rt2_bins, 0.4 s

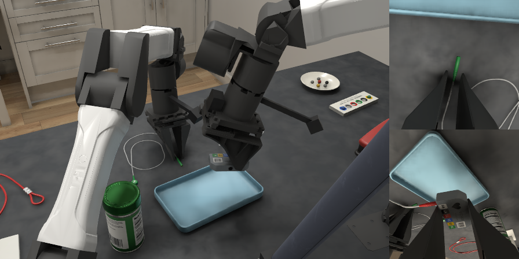R 210 -31 110, 8 32 -95, -96 26 1, 34. L 369 36 13, -25 -1 -97, -8 100 1, 18. Camera -271 227 559, 76 -28 -58, -33 -94 1

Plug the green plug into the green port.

0 128 128 128 128 128 128 152 128 127 128 126 128 128 255
